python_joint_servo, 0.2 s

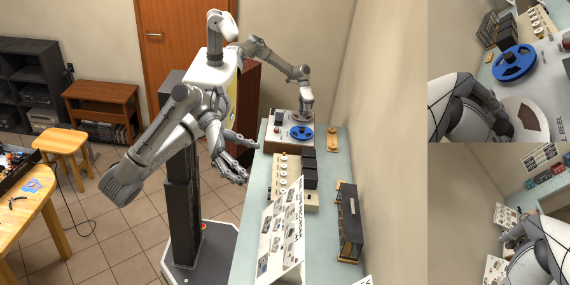R joints -46 67 109 143 -106 105 -49, 258 -531 670, 92 -9 -39, -16 -97 -16, 104, tips 9 -10 133, 25 112 135, 7 113 135, -11 113 131. L joints 9 79 -45 67 -40 56 72, 450 575 146, 0 0 -100, -45 89 -1, 19, tips 15 -31 134, 26 -66 136, 7 -66 135, -11 -46 60. Torso joints 907. Base. Camera 321 -1283 1305, -17 78 -61, 98 21 -1
right.servo_j([-0.794, 1.164, 1.902, 2.500, -1.843, 1.825, -0.857])
right.gripper.move(0.104)
right.move_thumb(0.009, -0.010, 0.133)
right.move_index(0.025, 0.112, 0.135)
right.move_middle(0.007, 0.113, 0.135)
right.move_ring(-0.011, 0.113, 0.131)
left.servo_j([0.164, 1.382, -0.779, 1.170, -0.695, 0.972, 1.264])
left.gripper.move(0.019)
left.move_thumb(0.015, -0.031, 0.134)
left.move_index(0.026, -0.066, 0.136)
left.move_middle(0.007, -0.066, 0.135)
left.move_ring(-0.011, -0.046, 0.060)
torso.move(0.907)
base.move(0.000, 0.000, 0.000)

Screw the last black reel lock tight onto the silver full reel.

right.servo_j([-0.795, 1.166, 1.902, 2.501, -1.843, 1.826, -0.854])
left.servo_j([0.366, 1.299, -0.887, 0.961, -0.843, 1.327, 0.944])
left.gripper.move(0.004)
left.move_thumb(0.013, -0.051, 0.128)
left.move_index(0.024, -0.056, 0.132)
left.move_middle(0.007, -0.055, 0.130)
